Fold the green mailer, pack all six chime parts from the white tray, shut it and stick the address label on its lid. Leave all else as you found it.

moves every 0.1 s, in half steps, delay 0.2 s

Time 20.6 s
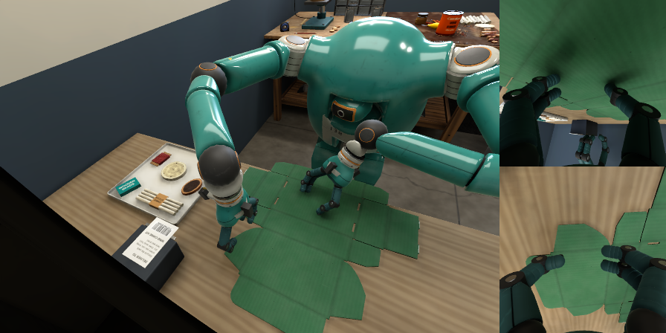C543 R482630328504600507546492589048t500467630i512532631m488532631e469565397 L535639361448585489531507405066t500542646i512459647m488459647e623588320

R478506490505562472500 Lt500503500
R480506494509566472500 Li500499501
R481508499515572471500
R486508503518574471500
R487508505519576472500
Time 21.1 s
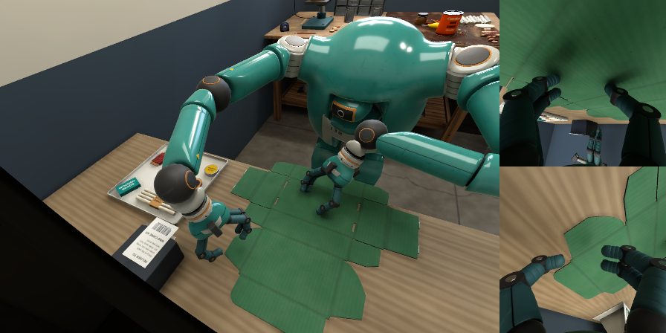C543 R476633324535594500584469544048t500467630i512532631m488532631e469573397 L535639361448585489531507405066t500542646i512459647m488459647e624588320

R488508506520574475500
R490508508519568476500
R494506505511544484500
hold
hold
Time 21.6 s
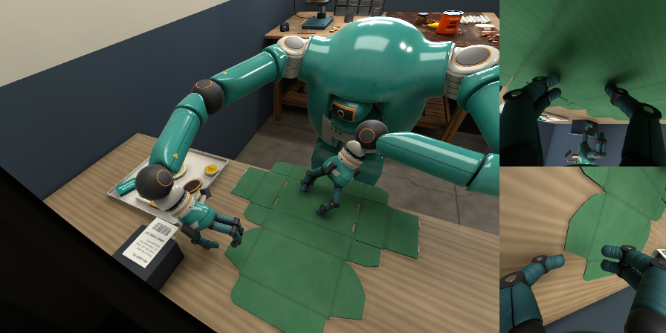C543 R474635325551585486583447482048t500467630i512532631m488532631e463576405 L535639361448585489531507405066t500542645i512459647m488459647e624588320

Li500498500
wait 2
R497502498
hold
R499502497 Lt500503501
hold
